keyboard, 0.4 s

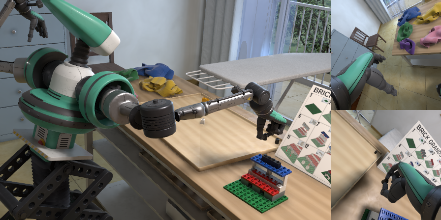R 379 604 1216, 1 100 0, 79 -1 61, 4, tips 18 33 106, 18 59 108, 6 45 63, -10 43 56, -22 42 51. L -571 430 1816, -2 100 -1, -35 -2 -94, 96, tips 15 12 123, 21 -106 124, 4 -106 125, -13 -107 122, -28 -104 102. Base. Camera 719, 2 39 92, 100 -5 0

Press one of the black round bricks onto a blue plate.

R> d13 r18 s87 l1 x4
